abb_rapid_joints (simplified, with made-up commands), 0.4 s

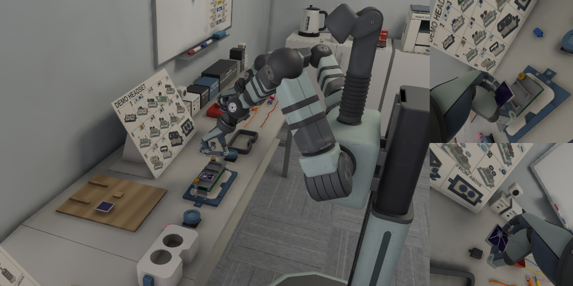R joints 141 55 42 106 59 12 -28, 546 -362 109, 9 -2 -100, 95 -31 9, 25, tips 13 14 91, 13 65 91, 5 38 53, -9 36 47. L joints 153 -8 44 112 38 -18 19, 450 12 103, -14 10 -98, -99 -1 14, 25, tips 13 -14 90, 14 -66 91, 6 -38 53, -8 -36 47. Torso joints 560. Base. Camera 46 1076 752, 31 -83 -47, -93 -37 3
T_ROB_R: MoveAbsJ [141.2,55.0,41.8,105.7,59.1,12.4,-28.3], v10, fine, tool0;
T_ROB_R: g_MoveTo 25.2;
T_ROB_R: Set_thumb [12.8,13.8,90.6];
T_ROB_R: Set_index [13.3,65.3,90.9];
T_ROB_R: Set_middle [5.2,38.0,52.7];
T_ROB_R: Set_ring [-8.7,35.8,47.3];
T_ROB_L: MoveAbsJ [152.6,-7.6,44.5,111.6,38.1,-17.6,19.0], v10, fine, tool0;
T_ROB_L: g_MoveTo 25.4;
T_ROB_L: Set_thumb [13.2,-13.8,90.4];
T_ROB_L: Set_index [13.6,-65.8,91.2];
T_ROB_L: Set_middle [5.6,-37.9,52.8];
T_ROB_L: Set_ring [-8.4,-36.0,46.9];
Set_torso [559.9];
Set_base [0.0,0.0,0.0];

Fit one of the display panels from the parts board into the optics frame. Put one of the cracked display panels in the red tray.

T_ROB_R: MoveAbsJ [140.1,59.7,37.1,90.9,52.2,10.6,-41.2], v300, fine, tool0;
T_ROB_R: g_MoveTo 10.1;
T_ROB_R: Set_thumb [13.1,18.4,89.5];
T_ROB_R: Set_index [14.1,61.2,90.4];
T_ROB_R: Set_ring [-8.7,35.5,48.0];
T_ROB_L: MoveAbsJ [149.9,-9.2,44.0,112.6,37.7,-14.1,20.8], v80, fine, tool0;
T_ROB_L: g_MoveTo 10.5;
T_ROB_L: Set_thumb [13.6,-17.9,89.5];
T_ROB_L: Set_index [14.1,-61.2,89.8];
T_ROB_L: Set_ring [-8.4,-36.1,46.8];
Set_base [0.0,-0.2,0.0];
